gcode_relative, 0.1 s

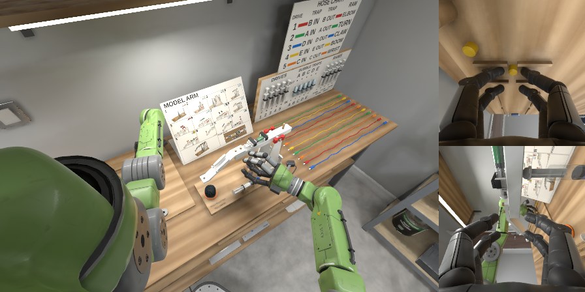R 502 145 218, 9 100 0, 1 -1 -100, 42, tips 18 -29 147, 18 29 146, -18 29 147, -18 -29 147. L 397 602 32, -36 22 -91, -53 -85 0, 27, tips 18 22 147, 18 -21 146, -18 -21 147, -18 21 147. Base. Head 29 49. Camera 102 39 765, 58 32 -75, 48 -88 0

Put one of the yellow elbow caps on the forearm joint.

T1 G91 G1 X0.0 Y0.0 Z0.0 A0.0 B0.0 C0.0 S42.4
T2 G91 G1 X0.0 Y0.0 Z0.0 A0.0 B0.0 C0.0 S16.3
T2 M100 (thumb) 0.0 -5.5 0.0
T2 M100 (index) 0.0 5.7 -0.4
T2 M100 (middle) 0.0 5.5 0.0
T2 M100 (ring) 0.0 -5.6 0.0
